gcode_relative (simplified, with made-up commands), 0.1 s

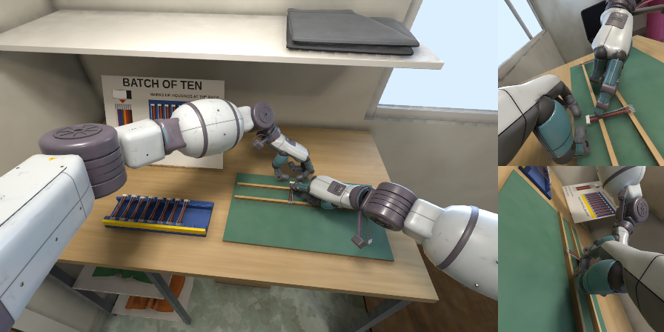R 658 -216 18, 45 -5 -89, 58 77 26, 0, tips 44 96 117, 39 137 149, 8 49 80. L 739 -148 14, -19 -5 -98, 0 100 -5, 9, tips 24 -37 134, 26 -79 135, 8 -54 91. Base. Head 0 46. Camera 198 1 632, 70 0 -71, 0 -100 0

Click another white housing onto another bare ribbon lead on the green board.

T1 M100 (index) 0.0 -1.0 -0.4
T2 G91 G1 X-3.5 Y0.7 Z0.7 A-0.2 B1.4 C-1.8 S10.1
